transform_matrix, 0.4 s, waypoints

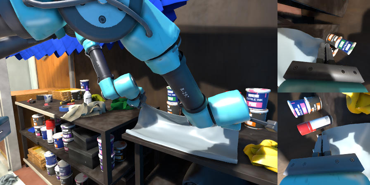R 950 -187 826, 80 45 -39, -34 -19 -92, 2. L 737 161 828, 60 50 -62, 53 34 78, 2. Camera 437 -517 999, 38 91 -14, 92 -39 -2
right matrix: 0.490 -0.342 0.802 0.950 -0.872 -0.193 0.450 -0.187 0.001 -0.920 -0.393 0.826; gripper: 0.002
left matrix: -0.601 0.526 0.602 0.737 0.797 0.336 0.502 0.161 0.062 0.781 -0.621 0.828; gripper: 0.002

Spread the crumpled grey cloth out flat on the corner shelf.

right matrix: 0.480 -0.330 0.813 0.926 -0.877 -0.179 0.445 -0.203 -0.001 -0.927 -0.375 0.776; gripper: 0.000
left matrix: -0.620 0.452 0.641 0.707 0.781 0.281 0.558 0.143 0.072 0.847 -0.527 0.774; gripper: 0.000
